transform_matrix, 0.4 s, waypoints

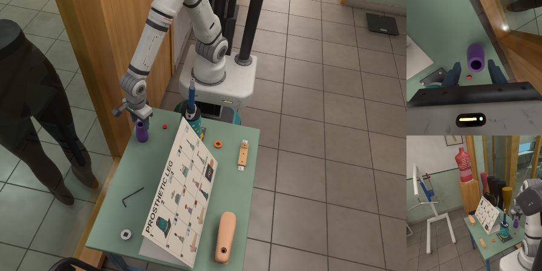R 432 -213 114, 0 0 -100, -47 -88 0, 56. Base. Camera 1109 108 1105, -56 -5 -82, -19 98 6
matrix: 0.882 -0.472 -0.002 0.432 -0.472 -0.882 0.002 -0.213 -0.003 -0.001 -1.000 0.114; gripper: 0.056
base: 0.000 0.000 0.000

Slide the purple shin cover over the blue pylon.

matrix: 0.886 -0.463 -0.002 0.429 -0.463 -0.886 0.001 -0.216 -0.003 0.000 -1.000 0.090
base: 0.000 0.000 0.001
